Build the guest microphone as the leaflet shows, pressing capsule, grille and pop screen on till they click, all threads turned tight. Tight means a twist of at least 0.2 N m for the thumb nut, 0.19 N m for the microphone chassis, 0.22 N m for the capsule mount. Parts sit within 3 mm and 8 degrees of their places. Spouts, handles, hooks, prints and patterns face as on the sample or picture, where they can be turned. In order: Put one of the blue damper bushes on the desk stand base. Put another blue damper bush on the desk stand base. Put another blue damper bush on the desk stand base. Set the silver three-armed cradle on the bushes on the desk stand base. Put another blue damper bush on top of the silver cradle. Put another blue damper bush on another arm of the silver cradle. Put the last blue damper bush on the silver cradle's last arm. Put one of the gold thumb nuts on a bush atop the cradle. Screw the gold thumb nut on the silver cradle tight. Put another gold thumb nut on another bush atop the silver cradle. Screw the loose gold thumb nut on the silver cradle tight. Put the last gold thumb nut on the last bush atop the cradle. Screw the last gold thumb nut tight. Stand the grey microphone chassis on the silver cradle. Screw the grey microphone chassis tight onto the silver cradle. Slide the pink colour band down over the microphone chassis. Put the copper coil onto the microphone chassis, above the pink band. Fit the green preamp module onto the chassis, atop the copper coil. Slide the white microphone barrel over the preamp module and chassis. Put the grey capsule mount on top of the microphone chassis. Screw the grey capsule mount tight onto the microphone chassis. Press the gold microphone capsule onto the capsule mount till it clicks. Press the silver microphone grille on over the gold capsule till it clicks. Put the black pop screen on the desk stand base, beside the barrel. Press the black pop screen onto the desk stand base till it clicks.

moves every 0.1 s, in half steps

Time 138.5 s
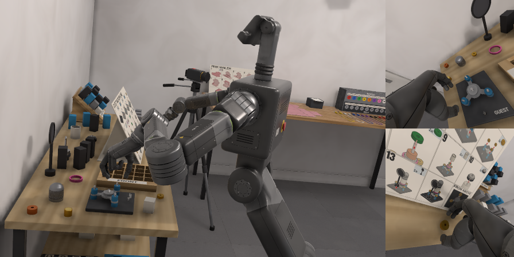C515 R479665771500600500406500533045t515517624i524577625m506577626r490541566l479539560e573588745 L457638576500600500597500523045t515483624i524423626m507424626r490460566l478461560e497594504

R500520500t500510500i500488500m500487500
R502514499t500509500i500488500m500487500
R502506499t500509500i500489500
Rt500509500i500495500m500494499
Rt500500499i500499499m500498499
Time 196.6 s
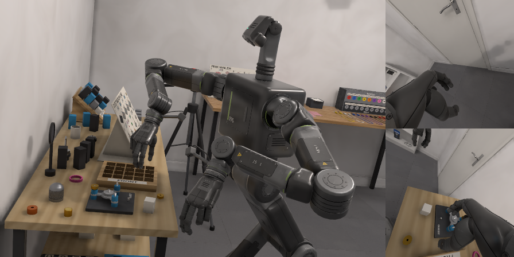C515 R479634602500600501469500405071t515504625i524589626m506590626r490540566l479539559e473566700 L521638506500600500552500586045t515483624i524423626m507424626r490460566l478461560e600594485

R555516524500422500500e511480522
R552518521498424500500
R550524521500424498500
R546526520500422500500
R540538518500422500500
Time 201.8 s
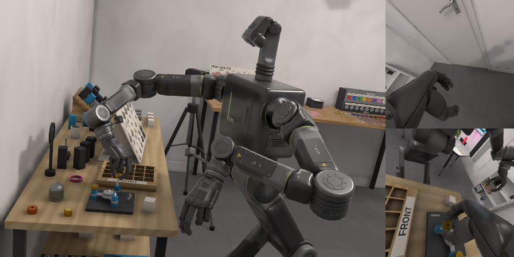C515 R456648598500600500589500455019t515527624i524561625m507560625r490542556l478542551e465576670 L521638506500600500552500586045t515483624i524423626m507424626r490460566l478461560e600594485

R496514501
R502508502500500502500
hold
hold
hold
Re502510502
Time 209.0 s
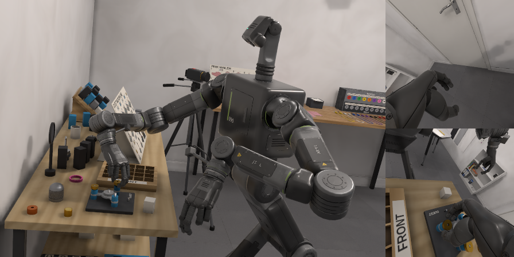C515 R456654598500600500578500437030t515525624i524570625m506570625r490540566l478539560e480614674 L521638506500600500552500586045t515483624i524423626m507424626r490460566l478461560e600594485

R502498500500394500500
R502496500500412500500e474454428
R500496502500436500500e476454452
R499496504500466500500
hold
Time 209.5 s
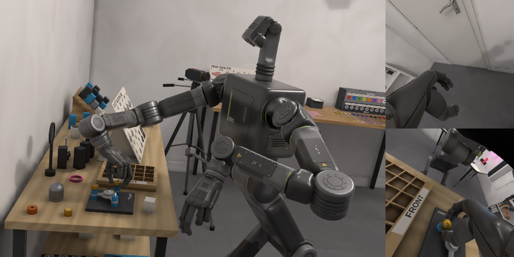C515 R456654598501600500600499491030t515524624i524570625m506570625r490540566l479539560e473604659 L521638505500600500552500586045t515483624i524423626m507424626r490460566l478461560e600594485

R502500502500498502500
hold
hold
R500498502500494500500t500503500i500497500m500497500
R500498502500490500500t500505500i500495500m500495500e495486493
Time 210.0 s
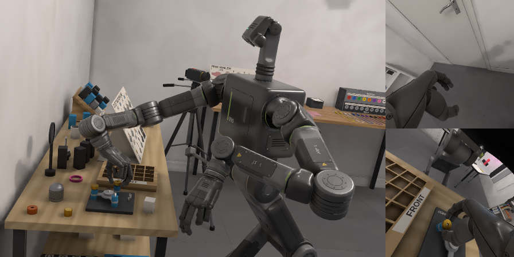C515 R456654597500600500600500494027t515526624i524568625m506568625r490540566l479539560e473604658 L521638506500600500552500586045t515483624i524423626m507424626r490460566l478461560e600594485

R502498502500492500500t500505500i500495500m500495500
Rt499500500i500495500m501495500
Rt500503499i500499499m500499499
R502498502500504500500t501509498i499497499m500498499r500501498l500501498
R500498502500520500500t501515496i499496499m500496498r500500497l501500497e498498518
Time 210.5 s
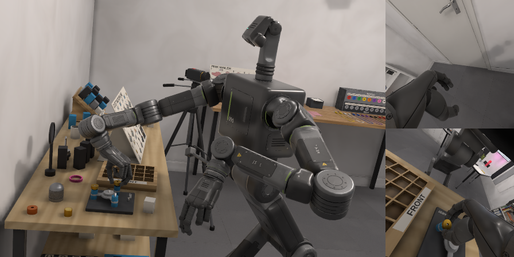C515 R456654598500600500600500495021t515527624i524564625m506563625r490540566l479539559e473603658 L521638505500600500552500586045t515483624i524423626m507424626r490460566l478461560e600594485

R502498502500542500500t501515496i499495499m500495498r500500497l501500497
R501498504500570500500t502516495i499493498m500495498r500500497l501500497
R503498505498590500500r500500497
R504498503498600500500t503517495i499492498m500494498r500500497l500500498
R504498503500604500500t504519494i499492497m499493497r500500497l500500498
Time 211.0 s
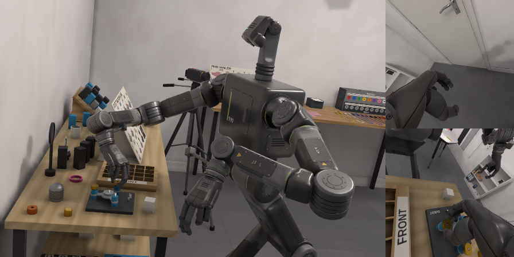C515 R455654598500600500572500430019t514529624i524563625m506562624r490540561l479539555e476607674 L520638506500600500552500586045t515483624i524423626m507424626r490460566l478461560e600594485

R504498503500602500500l500501498
R504498503498602500500r500501497l500501498
R504498501498600500500l500501498
R504498501498594500500
R504498501500590502500r500501499l500501499
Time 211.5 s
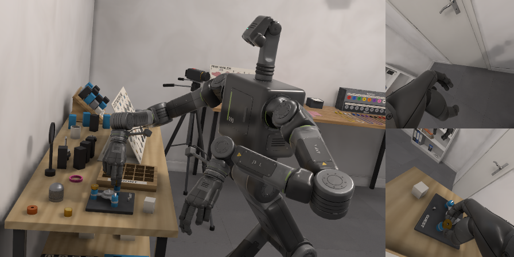C515 R455654598500600501493501400018t514530624i524563625m505562624r490541557l478541552e483612692 L521638506500600500552500586045t515483624i524423626m507424626r490460566l478461560e600594485

R504498499500588502500
R504498499500590500500
R504498499498596500500r499501499
R505498497500600502500
R505498497500602502500
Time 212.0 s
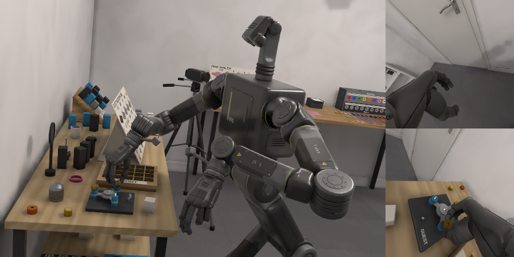C515 R456654598500600500422501438018t514530624i524564625m505562624r490542556l478541551e489620691 L521638506500600500552500586045t515483624i524423626m507424626r490460566l478461560e600594485

R505498497500604500500
R503498496500600500500e512540411
R503498496500584502500
R503496496502562502500t505517495r500501499
R503496496502534500500
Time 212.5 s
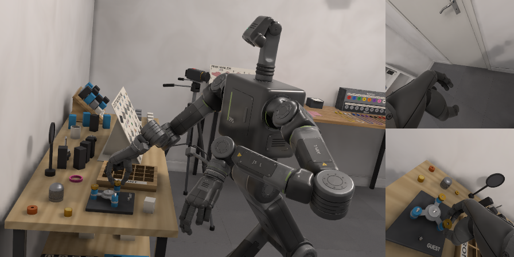C515 R456654598500600500400500505018t514530624i524564625m505563624r490543556l478541551e493630673 L521638506500600500552500586045t515483624i524423626m507424626r490460566l478461560e600594485

R501498496500514500500
hold
R500496498500500500500
hold
hold
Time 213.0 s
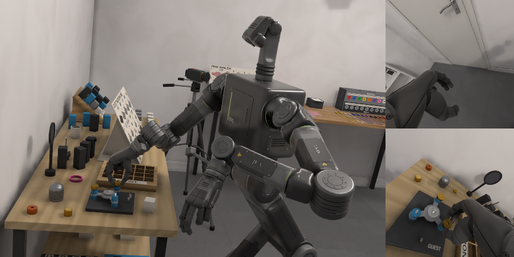C515 R456654598500600500400500508018t515530624i524564625m505563624r490543556l478541551e494630671 L521638506500600500552500586045t515483624i524423626m507424626r490460566l478461560e600594485

R501498496500494500500t504513496i499493498m500494497
R501498496500486500500t501504499i500498499m500498499
R501496496500468500500t500499500i500501500m500501500
R500498498498450500500t500499500i500501500m500501500e489480549
R500498498498424500500t500498500i500502500m500502500
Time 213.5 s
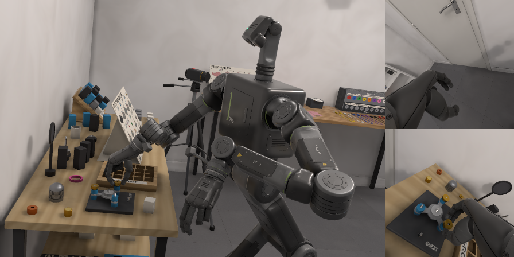C515 R456654598500600500402500480022t515528624i524566625m505565625r490543556l478541551e492628676 L521638506500600500552500586045t515483624i524423626m507424626r490460566l478461560e600594485

R500498500500404500500t500498500i500502500m500502500
R500498502500392500500t500498500m500502500
R499498504498390500500
R499498504498396500500t500498500m501502500r500499502l500499503
R497498504498402500500l500499504
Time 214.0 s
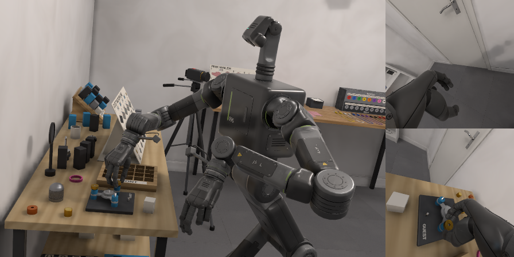C515 R456654598500600501450501414027t515526624i524568625m505567625r490542556l478541552e487616694 L521638506500600500552500586045t515483624i524423626m507424626r490460566l478461560e600594485

R496498501498406500500i500501500r500498506l500499503
R498498502498410500500m500501501r500499504l501498503
R498498502500406500500l501499503
R500498500500402500500r500500502l501499503
R500498498500398498500i500501501r500500502
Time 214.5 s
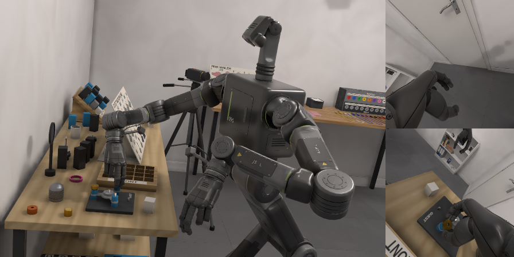C515 R456654598500600500539501408029t514525624i524569625m506569626r490541562l478539558e480609688 L521638506500600500552500586045t515483624i524423626m507424626r490460566l478461560e600594485

R502498500500394498500r500500502l501500502
R502498500500390500500r500500502
R502498500500392500500r500500502
R500498500500412500500r500500502l500500501
R500496502500436500500
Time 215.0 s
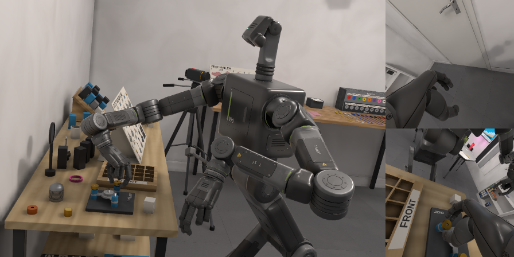C515 R456654597500600500596500471029t514525624i524570626m506569626r490541566l479539560e473604666 L521638505500600500552500586045t515483624i524423626m507424626r490460566l478461560e600594485

R501498504500464500500
hold
hold
hold
R500498500500494502500t501501501i500496500m500497500
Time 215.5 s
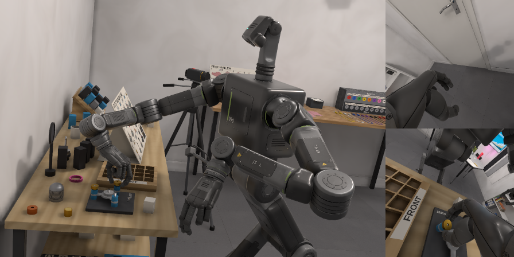C515 R456654598500600500598500481029t514525624i524570626m506569626r490541566l479539560e473603662 L521638506500600500552500586045t515483624i524423626m507424626r490460566l478461560e600594485

R500498500500490502500t501503501i500493500m500495500
R502498502500492500500t500504501i500493500m500495500
Rt500506500m500495500
Rt500506498i499497499m500498499l500500499
R500500502500504500500t502514496i499494498m500496498r500500497l500500498
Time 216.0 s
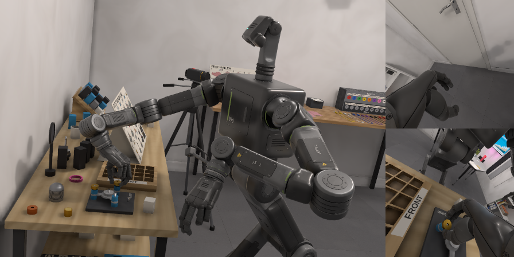C515 R456654598500600500599500486021t515527625i524563626m506563625r490541566l478539559e472602660 L521638506500600500552500586045t515483624i524423626m507424626r490460566l478461560e600594485

R502500502500520500500t502520493i498491496m500493496l501500497
R502498502500542500500i498490497r500500497l501501497
R502498502500570500500t503521494i498489497m500492497r500500497e509516568
R502498502500592500500r500500497l501501498
R504498503498602500500r500500497l500500498
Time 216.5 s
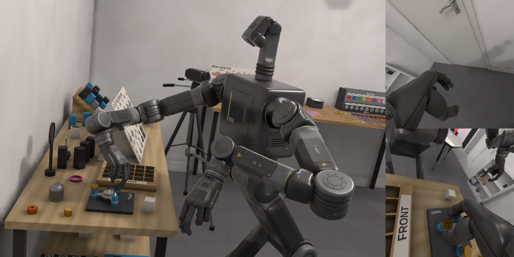C515 R456654598500600501577500436019t514529624i524562626m506562625r490541561l479540555e474605672 L521638506500600500552500586045t515483624i524423626m507424626r490460566l478461560e600594485

R504498503498602500500r500500497l500500498
R502498502500602500500
R502498502500598502500r500501497l500501498
R504498501498594502500
R504498501498588500500
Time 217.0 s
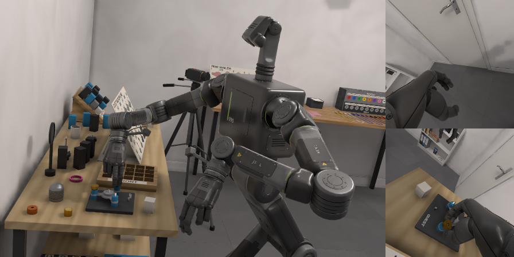C515 R456654598500600500500500400019t513529624i524562626m506563625r490541557l478541552e482610692 L521638506500600500552500586045t515483624i524423626m507424626r490460566l478461560e600594485

R504498501500584500500t505521493r500501499l500501499
R502498500500582500500
R502500500500588502500
R504500499500594502500
R502498498500600500500
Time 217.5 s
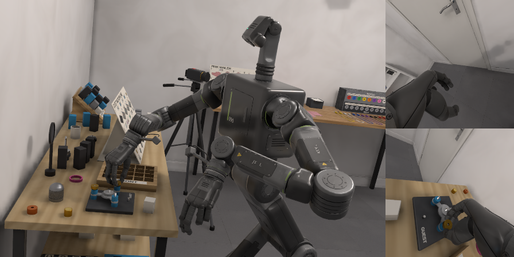C515 R456654598500600500436500423018t513529624i524562626m506563625r490542556l478542551e487617693 L521638506500600500552500586045t515483624i524423626m507424626r490460566l478461560e600594485

R502498498500602500500
R502500498502604500500e514548413
R502500498502600500500t506520494m499490496r499501499
R502498498502584500500
R502498498502562500500
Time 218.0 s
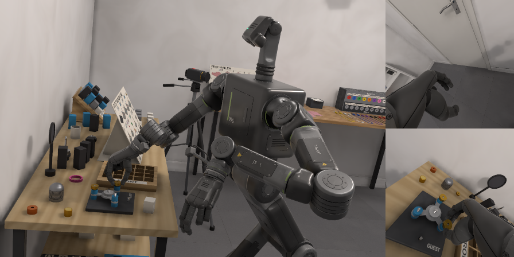C515 R456654598500600499400500499018t514530624i524562626m505563625r490543556l478542551e491628674 L521638506500600500552500586045t515483624i524423626m507424626r490460566l478461560e600594485

R502498498502534500500
hold
R502498500502502500500
hold
Rt504514496i499491497m500493497
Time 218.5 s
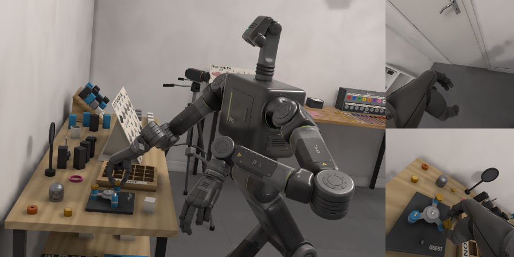C515 R456654598500600500401500514018t515530624i524563626m505563625r489543556l478542551e492629670 L521638506500600500552500586045t515483624i524423626m507424626r490460566l478461560e600594485

R502498498500494498500t501505499i500497499m500498499
R502498498500486498500t500499500i500501500m500501500
R500498498500470500500t500499500m500501500
R500500500502452500500t500498500i499501500m500501500e488482545
R500500502502428500500t500497500i499502500m500502500
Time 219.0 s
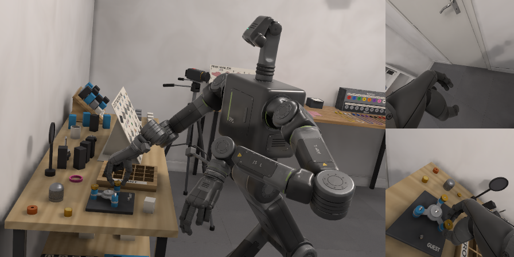C515 R456654597500600500401500488023t515527625i524565626m505566625r489543556l478542551e491628675 L521638505500600500552500586045t515483624i524423626m507424626r490460566l478461560e600594485

R499498504500408500500t500495500i500506500m500504500r500499501l500499501
R499498504498398500500t500497500m501504500r500499502l500500503
R499498504498398500500i500503500r500498506l501498505
R499498504500400500500m501500500r500499504l501499503
R498498502500404500500i500499499l501498503
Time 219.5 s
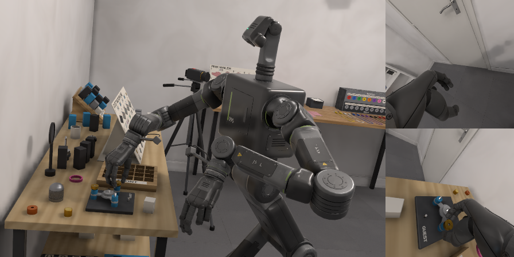C515 R456654598500600501439501420031t515524624i523570626m506570625r490541561l478540556e487616693 L521638506500600500552500586045t515483624i524423626m507424626r490460566l478461560e600594485

R498498502498410500500r501498503l501499503
R498498502498412500500
R498498502500416500500r500499503
R498498500500416498500l500500501
R498498500500410498500l500500501
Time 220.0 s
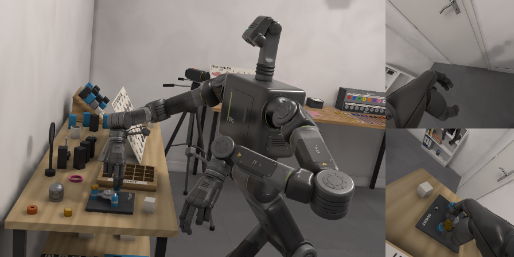C515 R456654598500600501512501401031t515524624i524569625m506569625r490539564l479539559e481608692 L521638506500600500552500586045t515483624i524423626m507424626r490460566l478461560e600594485

R500498500498402500500r500501501
R500498500498398500500r500501501
R502498500500396500500r500501501
R500498500500398500500
R500498500500400500500
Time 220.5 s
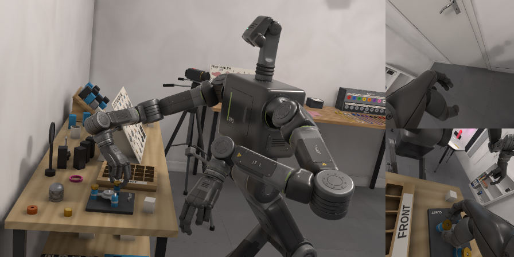C515 R456654598500600500589499455031t515524624i524569625m506569625r490540566l479539559e474605672 L521638506500600500552500586045t515483624i524423626m507424626r490460566l478461560e600594485

R500498502500418500500
R502498502500440502500
R502500502500466502500
hold
R499498504
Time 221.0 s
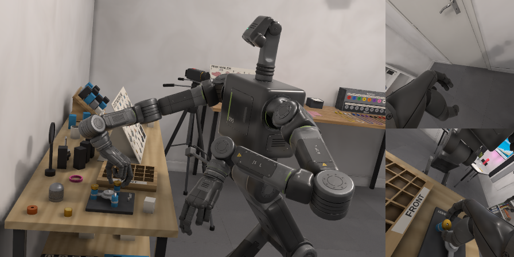C515 R456654597500600500600500491031t515524624i524569625m506569625r490540566l479539559e472601659 L521638506500600500552500586045t515483624i524423626m507424626r490460566l478461560e600594485

hold
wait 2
R502500502500494500500t500505500i500496500m500495500
R502500502500490500500
R502498502500492500500t500505500i500496500m500494500e497490494
Rt500500499i500496500m500495500
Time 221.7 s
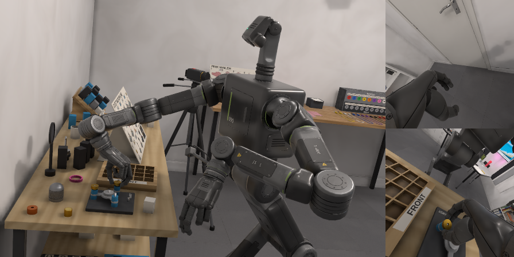C515 R456654598500600500600500496023t515527625i524565625m506564626r490540566l479539559e472601658 L521638505500600500552500586045t515483624i524423626m507424626r490460566l478461560e600594485

Ri500496501m500497500
R502498502500504500500t501509498i500498499m500497498
R500498502500520500500t502517496i499496498m499495497r500500497l500500498
R500498502500544500500t502523494i499493497m499492496l501500497
R502498502500572500500t502521494r500500497
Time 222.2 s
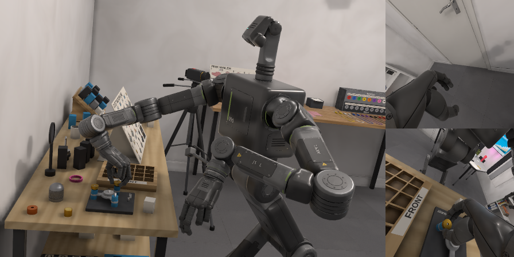C515 R456654597500600500598500481019t515529624i524564625m506562625r490540564l479539558e472601662 L520638505500600500552500586045t515483624i524423626m507424626r490460566l478461560e600594485

R504498503500592500500i499492497m500491496r500500497l501501497
R503498505498604500500i498491497r500500497
R504498503498606500500r500500497l500500498e524518602
R504498503500606500500i498492498r500500497l500500498
R504498503500602500500
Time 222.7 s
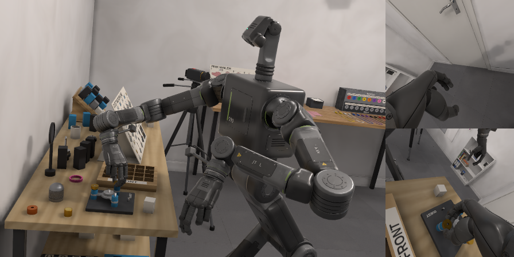C515 R455655598500600501548501412018t514529624i523563625m506562625r490540559l479539554e477606685 L521638506500600500552500586045t515483624i524423626m507424626r490460566l478461560e600594485

R504498501498598500500t504520494r500501498l500501498
R504498501498590500500
R506498501498586502500
R506498499500584502500r499501499l500501499
R504498499500588500500
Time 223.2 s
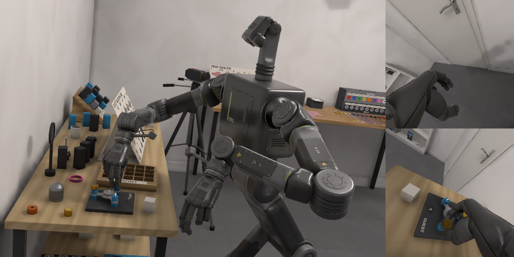C515 R455654598500600501477501403019t514529624i523564625m506562625r490541557l479541552e483609696 L521638506500600500552500586045t515483624i524423626m507424626r490460566l478461560e600594485

R504498499498594500500
R505498497500600502500i499491497r500502499
R505498497500602502500
R505498497500606500500
R503498496500602500500
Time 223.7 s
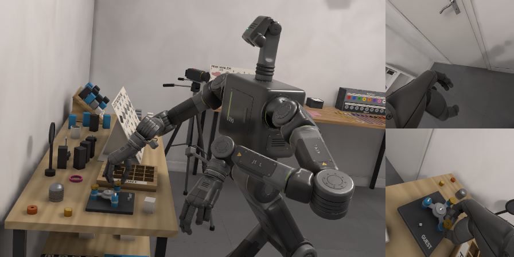C515 R456654598501600500408501462018t514530624i523564625m506562625r490543556l478541551e488621685 L521638506500600500552500586045t515483624i524423626m507424626r490460566l478461560e600594485

R503498496500586502500
R503498496502564502500
R503498496502536500500
hold
hold
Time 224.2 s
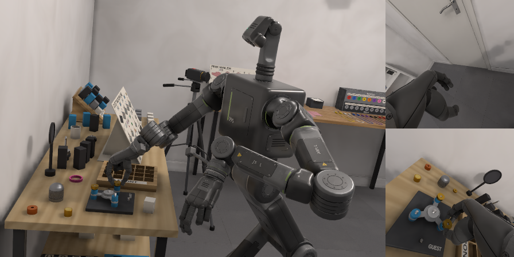C515 R456655598500600500400500509019t514530624i523564625m506563625r490543556l478541551e490627672 L521638506500600500552500586045t515483624i524423626m507424626r490460566l478461560e600594485

R500498498500494500500t504514496i499493498m500493498
R500498498500484500500t501505499i500498499m500497499
R500498498500470500500t500499500i500501500m500501500
R501498496500452500500i500501500e490480545
R500498498500428500500t500498500i500502500m500502500
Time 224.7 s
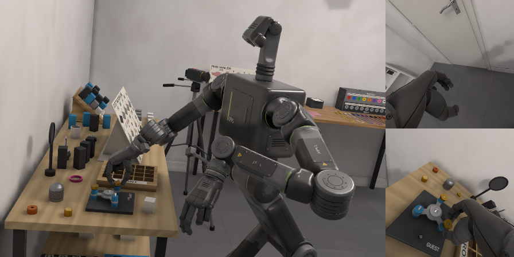C515 R456654598500600500401500490022t514528624i523565625m506565625r490543556l478541551e489625677 L521638506500600500552500586045t515483624i524423626m507424626r490460566l478461560e600594485

R500498500500408500500t500498500i500502500m500502500
R502500502498398500500t500497500i500503500m500503500
R501498504498396500500i500501500m500502499
R499498504498400500500i500501500m500502500r500500503l500499503
R498498502498406500500t501499500i500501500r500499504
